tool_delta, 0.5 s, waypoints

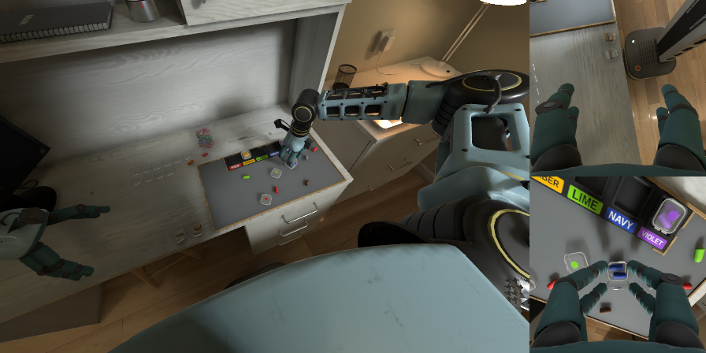R 98 510 414, -6 100 4, 64 1 77, 24, tips 19 -20 131, 19 20 131, -19 24 132, -19 -23 132. L -382 399 92, 41 91 9, 21 1 -98, 112, tips 19 66 131, 19 -66 131, -19 -66 131, -19 66 131. Base. Head -22 57. Camera 563, 0 84 54, 100 0 0

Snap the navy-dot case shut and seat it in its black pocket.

R517499514499472499506t500497500i500503500m500493497r500507497 L500500500500500500500 B500500500
